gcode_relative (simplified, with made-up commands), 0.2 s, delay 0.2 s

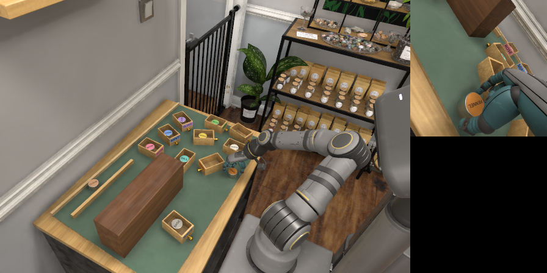R 298 -298 33, 0 0 -100, 96 27 0, 32, tips 13 9 104, 13 70 105, 5 37 62. Base. Camera 98 482 939, 29 -68 -68, -89 -45 7

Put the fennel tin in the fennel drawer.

G91 G1 X0.0 Y0.0 Z0.0 A0.0 B0.0 C0.0 S22.4
M100 (index) 0.0 -1.9 0.0
